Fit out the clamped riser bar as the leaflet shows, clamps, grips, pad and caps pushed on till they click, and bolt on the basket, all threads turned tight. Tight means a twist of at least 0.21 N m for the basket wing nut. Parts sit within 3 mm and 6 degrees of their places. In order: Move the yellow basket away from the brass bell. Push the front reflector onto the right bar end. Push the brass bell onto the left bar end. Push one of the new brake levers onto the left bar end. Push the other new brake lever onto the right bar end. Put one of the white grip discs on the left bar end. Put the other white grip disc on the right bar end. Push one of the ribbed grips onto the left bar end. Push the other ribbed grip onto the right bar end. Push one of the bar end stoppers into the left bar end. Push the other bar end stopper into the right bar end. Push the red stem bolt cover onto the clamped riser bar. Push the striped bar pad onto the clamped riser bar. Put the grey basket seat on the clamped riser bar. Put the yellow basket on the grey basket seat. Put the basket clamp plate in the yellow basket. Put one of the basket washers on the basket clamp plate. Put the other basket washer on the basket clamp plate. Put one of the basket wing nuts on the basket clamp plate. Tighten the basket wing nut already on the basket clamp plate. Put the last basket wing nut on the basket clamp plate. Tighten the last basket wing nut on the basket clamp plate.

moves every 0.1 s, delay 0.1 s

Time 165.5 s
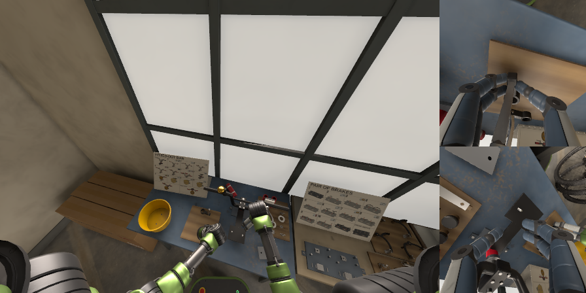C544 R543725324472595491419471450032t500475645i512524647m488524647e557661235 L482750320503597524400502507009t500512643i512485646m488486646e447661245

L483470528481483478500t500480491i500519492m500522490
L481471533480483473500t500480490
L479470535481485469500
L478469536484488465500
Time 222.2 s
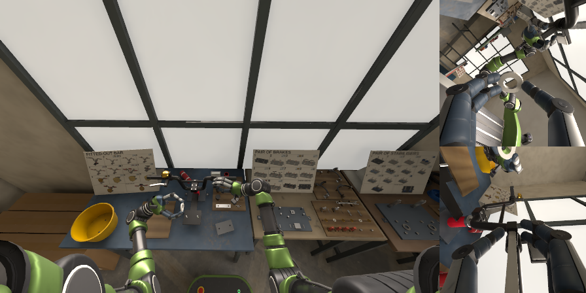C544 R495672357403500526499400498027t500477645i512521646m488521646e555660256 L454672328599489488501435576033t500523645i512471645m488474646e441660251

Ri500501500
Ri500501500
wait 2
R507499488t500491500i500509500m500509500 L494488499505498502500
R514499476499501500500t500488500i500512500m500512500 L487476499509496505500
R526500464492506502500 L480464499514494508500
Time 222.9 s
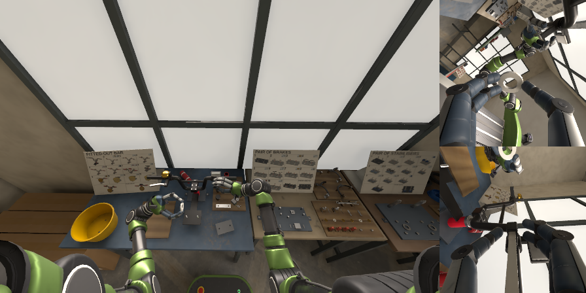C544 R496672356403501526499400498037t500473646i512526647m488526646e555660256 L453671328599489489501434575033t500523645i512471645m488474646e441660251

R535501459484513505500 L477458498516493510500
R545503461476521508500 L475455497517492512500
R551505467470526509500 L475454497517492512500
R553507475467530510500 L476456498517491512500
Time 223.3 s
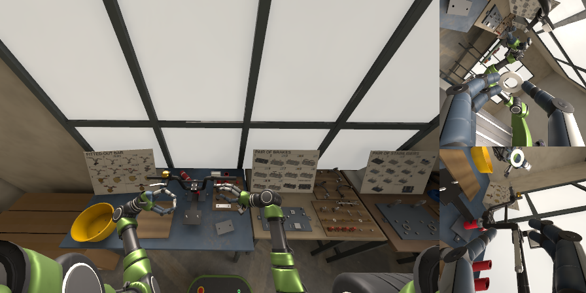C544 R506672345408502539504401514053t500465645i512534647m488534646e556661242 L446659328600502496504423564033t500523645i512471645m488474646e441661250

R553509481465532510500 L479460498515492511500
R551511485465533510500 L485472498511494508500
R550513487465533510500 L492483498506496505500
R549515488466534511500
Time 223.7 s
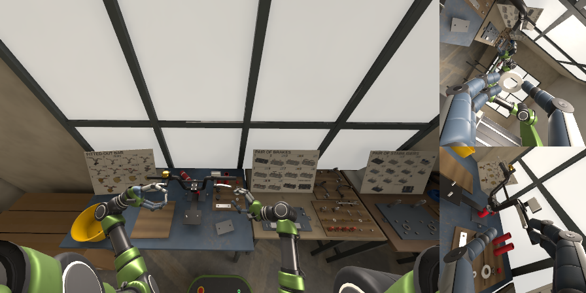C544 R523675340425512565524413544053t500465645i512534647m488534646e554660228 L440648328599513505508415552033t500523645i512471645m488474646e440660251

R549516489466534511500
R549516490467535511500 L500499499
R549516490468536511500
R549516490469537511500
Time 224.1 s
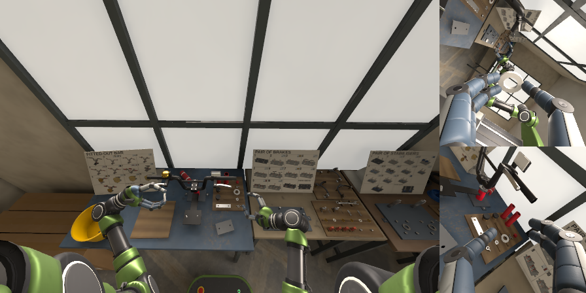C544 R538681337449531580551436558053t500465645i512534647m488534646e549658222 L439647328599514506509415551033t500523645i512471645m488474646e439660251

R549516489470537511500
R550516489471538512500
R550515489472539512500
R550515489473540512500
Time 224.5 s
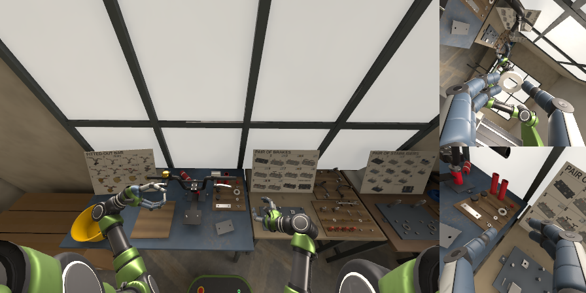C544 R554686335476553581578461549053t500465645i512534647m488535646e546658220 L439647328599514506509415551033t500523645i512471645m488474646e439660251

R550514489474540513500
R550514488475540513500
R550513488475541514500
R550513488476541514500
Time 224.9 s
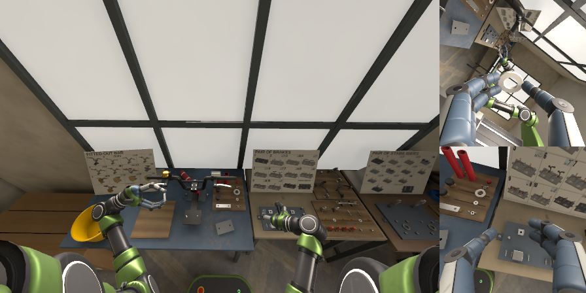C544 R569691331499572569597483519053t500465645i512534647m488535646e544658222 L439647328599514506509415551033t500523645i512471645m488474646e439660251

R550512488477542514500
R550511489478542514500
R550510488479542514500
R549510488480543514500
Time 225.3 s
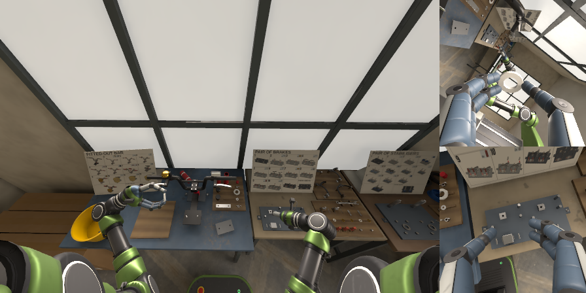C544 R585695328512588546598498478053t500465645i512535647m488535646e546659228 L439647328599514506509415551033t500523645i512471645m488474646e439660251

R548509488481543514500
R546509488482543514500
R543507489484540513500
R532505491489530509500
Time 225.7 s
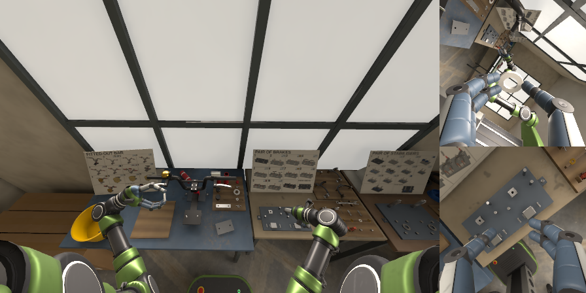C544 R599699324513597521578503438053t500465645i512535647m488535646e550660236 L439647328599514506509415551033t500523645i512471645m488474646e439660250

hold
hold
hold
hold
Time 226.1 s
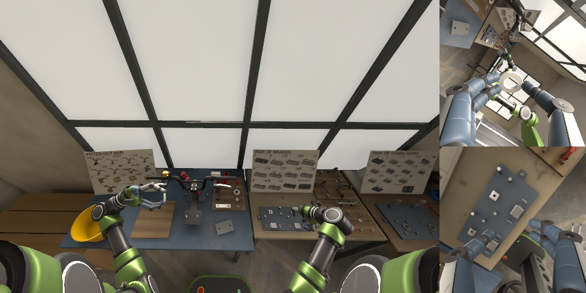C544 R605700322510599511564502423053t500465645i512535647m488535646e553661240 L439647328599514506509415551033t500523645i512471645m488474646e439660250

hold
R500500499500500500500
Li500506499 B503505500
B509514500
R499499500 B517525500
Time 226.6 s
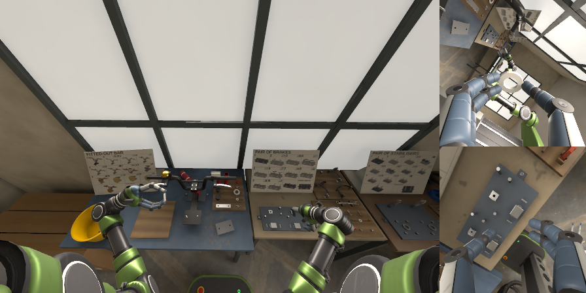C544 R605700322510599511564502423053t500465645i512535647m488535646e553661240 L439647328599514506509415551033t500523645i512471645m488474646e439660251

B523535499
B529544499
B533551499
B536555500
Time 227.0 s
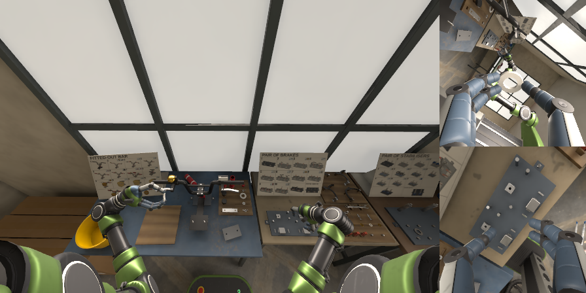C544 R605700322510599511564502423053t500465645i512535647m488535646e552661240 L438647328599514507509415551033t500523645i512471645m488474646e438660251

B537557500
B537557500
B536556499
B534552499
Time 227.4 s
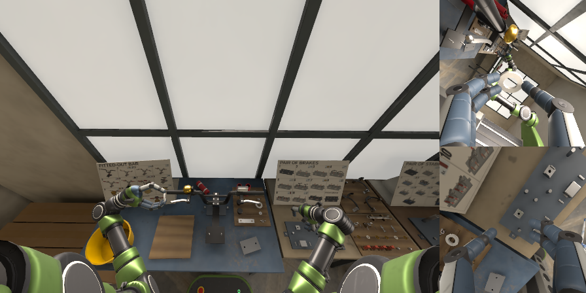C544 R606700322510599511564502423053t500465645i512535647m488535646e554661240 L439647328599514506509415551033t500523645i512471645m488474646e439660250

B530546500
B525538500
B519529500
B512519500
